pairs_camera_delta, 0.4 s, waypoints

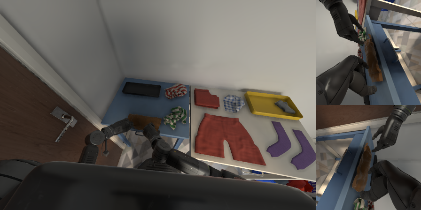R -30 156 679, 28 -12 95, -89 -40 21, 39, tips 15 9 125, 15 84 126, 6 43 74, -10 40 66, -22 39 59. L -212 128 705, -8 -16 98, -99 16 -5, 39, tips 15 -10 125, 15 -84 126, 6 -43 74, -10 -41 66, -21 -39 59. Base. Head 5 55. Camera 1476, 0 -58 -82

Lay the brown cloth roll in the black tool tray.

R: position x=+16 y=-35 z=-24 rotation rx=-17.4 ry=+5.0 rz=+23.6 grip=-1 thumb thumb_x=+0 thumb_y=+0 thumb_z=+0 index index_x=+0 index_y=+0 index_z=+0 middle middle_x=-1 middle_y=+0 middle_z=+0 ring ring_x=+0 ring_y=+0 ring_z=+0 little little_x=+0 little_y=+0 little_z=+0 | L: position x=-1 y=-30 z=-22 rotation rx=-19.5 ry=-8.3 rz=-18.1 grip=+1 thumb thumb_x=+0 thumb_y=+0 thumb_z=+0 index index_x=+0 index_y=+0 index_z=+0 middle middle_x=+0 middle_y=+0 middle_z=+0 ring ring_x=+0 ring_y=+0 ring_z=+0 little little_x=+1 little_y=+0 little_z=+0 | base forward=+0 left=+0 turn_left=+0.0
